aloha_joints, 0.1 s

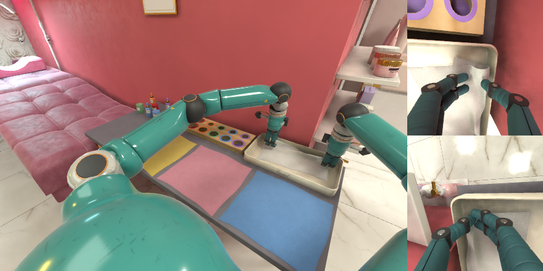R joints 122 59 -72 74 83 -83 -137, 708 -195 27, 31 1 -95, -95 0 -31, 0, tips 0 -7 146, 12 0 146, -12 5 147. L joints 134 32 -79 52 -93 86 49, 705 12 43, 26 0 -97, 97 0 26, 21, tips 0 19 146, 12 -20 146, -12 -18 146. Torso joints 253. Base. Camera 15 -157 503, 65 52 -55, 61 -79 -2
[2.334, 0.558, -1.383, 0.906, -1.618, 1.494, 0.860, 0.17, 0.000, 0.019, 0.146, 0.012, -0.020, 0.146, -0.012, -0.018, 0.146, 2.136, 1.031, -1.250, 1.290, 1.441, -1.453, -2.389, 0.00, 0.000, -0.007, 0.146, 0.012, 0.000, 0.146, -0.012, 0.005, 0.147, 0.253, 0.000, 0.000, 0.000]

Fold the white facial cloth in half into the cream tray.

[2.342, 0.540, -1.375, 0.844, -1.598, 1.518, 0.817, 0.21, 0.000, 0.023, 0.146, 0.012, -0.021, 0.146, -0.012, -0.022, 0.147, 2.135, 1.031, -1.250, 1.290, 1.441, -1.453, -2.389, 0.00, 0.000, 0.003, 0.142, 0.012, -0.005, 0.144, -0.012, -0.005, 0.143, 0.253, 0.000, 0.000, 0.000]
